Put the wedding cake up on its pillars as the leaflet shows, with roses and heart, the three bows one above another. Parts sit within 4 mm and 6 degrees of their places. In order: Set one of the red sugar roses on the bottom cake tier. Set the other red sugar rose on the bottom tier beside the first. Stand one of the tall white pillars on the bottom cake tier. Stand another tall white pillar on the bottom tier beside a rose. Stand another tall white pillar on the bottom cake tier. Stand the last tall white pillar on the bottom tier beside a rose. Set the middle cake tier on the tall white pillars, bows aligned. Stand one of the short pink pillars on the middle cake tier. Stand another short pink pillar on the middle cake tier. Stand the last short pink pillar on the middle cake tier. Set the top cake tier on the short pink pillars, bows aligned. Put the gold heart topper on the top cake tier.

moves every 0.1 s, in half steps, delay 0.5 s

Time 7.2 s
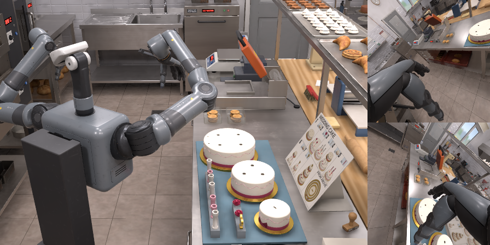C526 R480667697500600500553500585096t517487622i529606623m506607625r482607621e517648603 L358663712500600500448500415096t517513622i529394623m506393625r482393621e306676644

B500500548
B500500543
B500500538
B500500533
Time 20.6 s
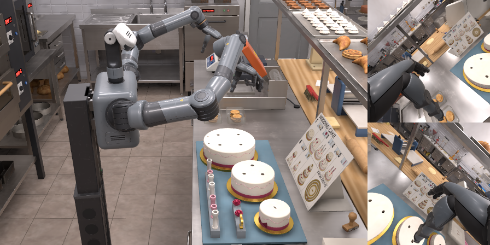C526 R566669670500600500599500512096t517489623i529602624m506604625r487540567e517648586 L538662792499600500401500515096t517513622i529394623m506393625r482393621e435644774

R486584433500492500500t500505500i500499500m500499500
R486584433500492500500t500514499i500494500m500495499r500500498
R486584431500490502500t500501500i500498500m500498500r500500501
R486584429500490502500i500499500m500499500r500500501
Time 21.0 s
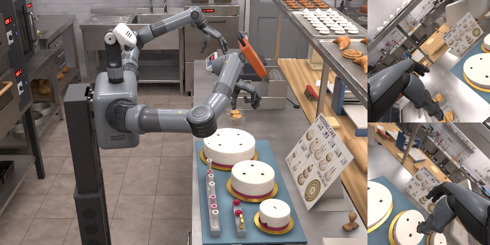C526 R563685657501600500598499518067t517504624i527587625m506588625r487540567e514657571 L539662791499600500401500515096t517513622i529394623m506393625r482393621e435644774

R486584429500490500500t500498500i500500499m500499501r500500501
R486584431500490500500i500500499
R486584431500492500500i500499500m500499500
R486584431500492500500
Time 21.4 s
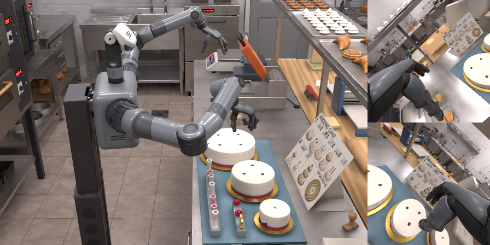C526 R560703642500600500597500524049t517515624i527580625m506581624r487540566e505665554 L539662792499600500401500515096t517513622i529394623m506393625r482393621e435644774

R486584433500490502500
R488582431500490502500
R488584431500492500500
R489582441500492500500
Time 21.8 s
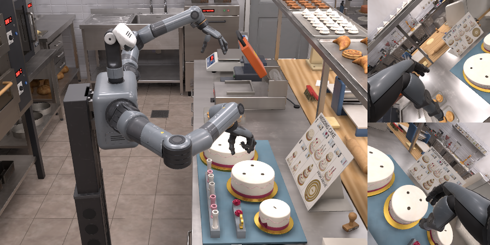C526 R557721626500600500595500532049t517514624i527579624m506580625r487540567e493668541 L539662791499600500401500515096t517513622i529394623m506393625r482393621e435644774

R492578456500494500500
R495564474
R497546490
R500528498
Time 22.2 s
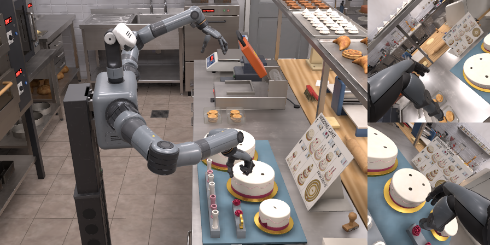C526 R554740611500600500592500538048t517514624i526579625m506580625r487540567e482669533 L538662791499600500401500515096t517513622i529394623m506393625r482393621e435644774

R500512500
R500504500
hold
hold
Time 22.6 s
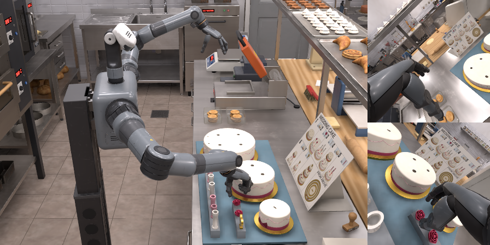C526 R552755603500600500591500542048t517514624i526579625m506580625r487540567e477672531 L538662791500600500401500515096t517513622i529394623m506393625r482393621e435644774

R500502500m500499500
R498514500t500505500i500495500m500495500
R498528498
R498532498i500495500m500495500
R500530500t500504500i500495500m500495500
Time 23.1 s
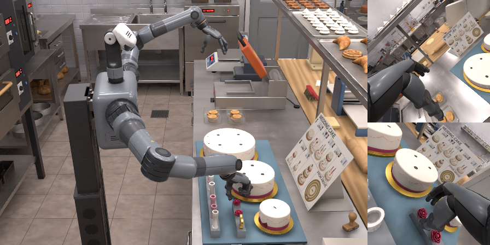C526 R552758603500600500591500541048t517514624i526579625m506580625r487540567e477674531 L538662791500600500401500515096t517513622i529394623m506393625r482393621e435644774

R500518500t500504500i500495500m500495500
R500508500t500504500i500495500m500495500
Rt500504500i500495500m500495500
Rt500504500i500495500m500495500
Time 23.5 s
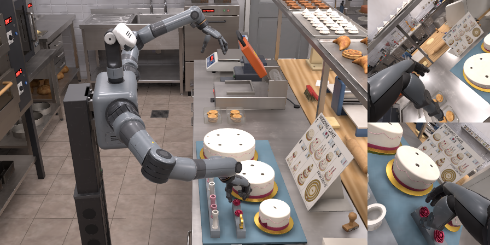C526 R552762603500600500591500541040t517518624i526575625m506575625r487540567e478675531 L538662791499600500401500515096t517513622i529394623m506393625r482393621e435644774

Rt500505500i500495500m500495500
Rt500505500i500495500m500495500
R500494500t500501500i500499500m500499500
R500476500t500505498i500498499m500498498r500500499
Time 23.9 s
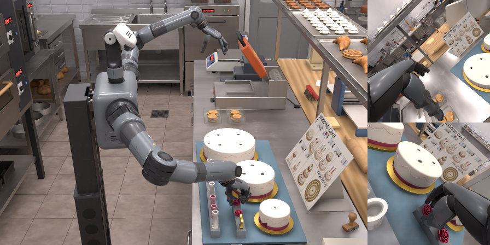C526 R552765603500600500591500542032t517522624i526570625m506570625r487540567e478678532 L539662791499600500401500515096t517513622i529394623m506393625r482393621e435644774

R500454500t500510498i500497499m500496498r500500497
R498436506500498500500t501512497i500495499m500495498
R495430518r500500497
R489442547500494500500i500494498m500494498r500500497
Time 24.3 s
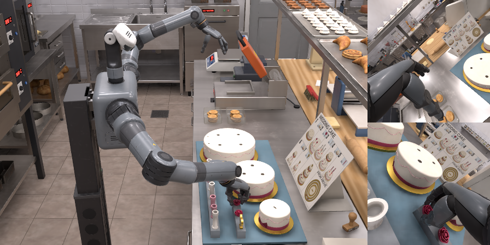C526 R552765603500600500591500541024t517524624i525565625m506566625r487540567e478678532 L538662791499600500401500515096t517513622i529394623m506393625r482393621e435644774

R484456577500490500500r500500497
R481470595500490500500r500500497
R479478601500490500500
R480480603500488500500t501511498r500500497
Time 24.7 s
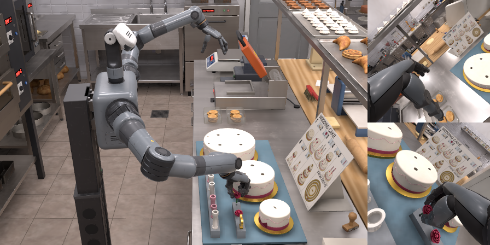C526 R552755604500600500591500542023t517526624i525565625m506566625r487540564e477673531 L539662791499600500401500515096t517513622i529394623m506393625r482393621e435644774

R478480603500488500500
R478484603500488500500
R478486603500488500500r500501498
R478486603500488500500
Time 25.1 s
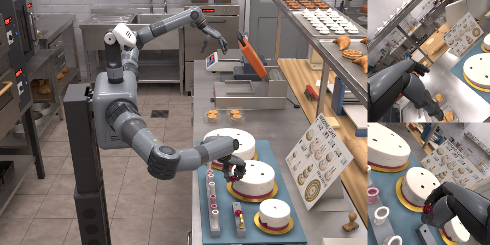C526 R549746620500600500588500548023t517526623i525565624m506566625r487540561e482674533 L538662791499600500401500515096t517513622i529394623m506393625r482393621e435644774

R478486605500488500500
R478486605500488500500r500502499
R478486603500488500500e541524584
R478488603502488498500
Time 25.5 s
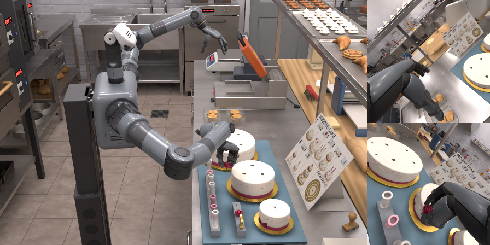C526 R544742643500600500583500555023t517526624i525565624m506565625r487540558e494681544 L538662791499600500401500515096t517513622i529394623m506393625r482393621e435644774

R478486603502488498500
R478486603500488500500
R478486603500488500500
R478486605502488500500
